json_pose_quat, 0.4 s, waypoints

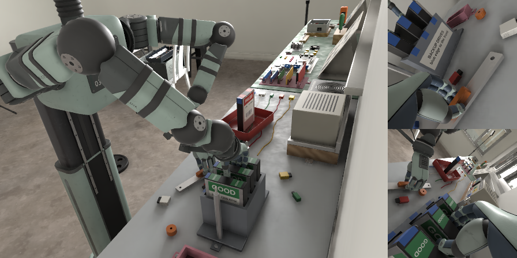R 506 -15 156, -2 5 -100, 0 100 5, 30, tips 13 18 104, 17 63 105, 4 59 105, -11 63 102. L 349 102 21, -1 -1 -100, -87 50 0, 9, tips 13 -30 104, 17 -52 105, 4 -51 104, -10 -49 103. Base. Camera 758 -570 650, -46 73 -51, 87 48 -11
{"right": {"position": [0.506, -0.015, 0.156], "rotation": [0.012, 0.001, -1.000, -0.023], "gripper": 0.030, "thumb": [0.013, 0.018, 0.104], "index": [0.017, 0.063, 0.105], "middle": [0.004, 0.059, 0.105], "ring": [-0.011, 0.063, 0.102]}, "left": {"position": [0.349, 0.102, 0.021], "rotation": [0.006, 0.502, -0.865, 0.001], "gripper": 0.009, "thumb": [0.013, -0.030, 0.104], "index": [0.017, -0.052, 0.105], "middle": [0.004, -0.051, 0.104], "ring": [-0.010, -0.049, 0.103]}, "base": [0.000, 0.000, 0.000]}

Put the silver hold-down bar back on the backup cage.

{"right": {"position": [0.506, -0.016, 0.189], "rotation": [0.010, -0.005, -1.000, -0.019], "gripper": 0.039, "thumb": [0.013, 0.013, 0.104], "index": [0.017, 0.066, 0.105], "middle": [0.004, 0.068, 0.104], "ring": [-0.011, 0.066, 0.102]}, "left": {"position": [0.348, 0.104, 0.046], "rotation": [0.006, 0.501, -0.865, 0.001], "gripper": 0.000, "thumb": [0.015, -0.052, 0.093], "index": [0.017, -0.035, 0.098], "middle": [0.003, -0.043, 0.101], "ring": [-0.010, -0.043, 0.100]}}
